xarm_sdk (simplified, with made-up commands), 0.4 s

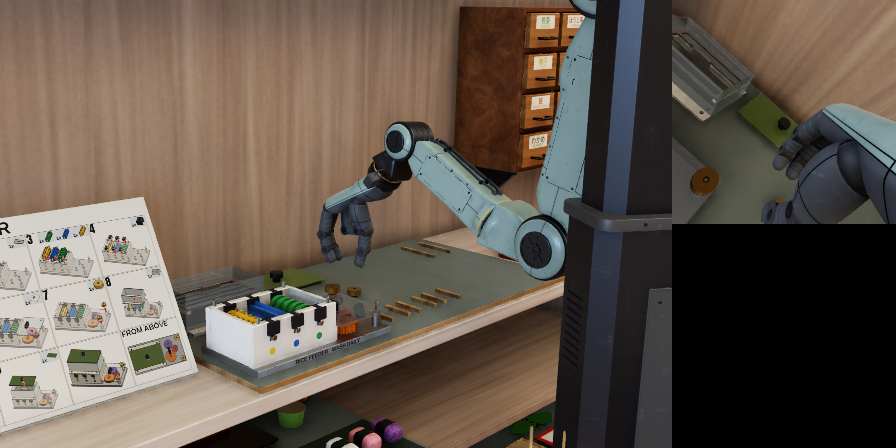R 500 295 109, 1 -1 -100, 76 65 0, 38, tips 19 27 149, 31 85 150, 8 85 150, -14 49 79. Base. Camera -1117 628 579, 95 -18 -24, -19 -98 1
arm.set_servo_cartesian([500.3, 294.6, 109.3, 179.9, 0.5, 130.7])
arm.set_gripper_position(283)
arm.move_thumb(19.3, 27.2, 149.1)
arm.move_index(30.8, 84.7, 150.3)
arm.move_middle(8.2, 84.7, 149.8)
arm.move_ring(-13.6, 48.6, 79.4)
base.move(0.0, 0.0, 0.0)

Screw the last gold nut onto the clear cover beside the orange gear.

arm.set_servo_cartesian([516.9, 284.9, 109.2, 179.9, 0.4, 147.8])
arm.set_gripper_position(284)
arm.move_thumb(19.4, 27.2, 149.1)
arm.move_index(30.8, 84.8, 150.3)
arm.move_middle(8.2, 84.8, 149.8)
arm.move_ring(-13.6, 48.6, 79.0)
base.move(0.1, 0.0, 0.0)
